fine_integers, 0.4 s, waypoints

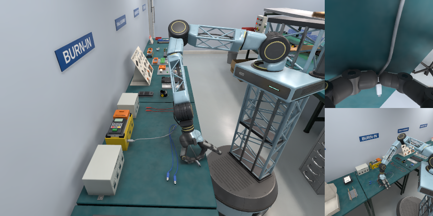R 567 114 7, -10 36 -93, -98 14 16, 1, tips 0 -14 158, 30 124 157, 0 10 160, -30 124 157. Base. Camera 990 620 756, -35 -76 -55, -90 43 -2
56723,11362,717,-18881,22470,5200,79,0,-1387,15760,3034,12444,15684,0,1023,16031,-3034,12443,15685,0,0,0

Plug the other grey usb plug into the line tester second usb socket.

57432,11726,487,-19196,22696,4687,0,0,-1164,15678,3034,12094,16034,0,557,15806,-3034,12093,16035,-2,0,5
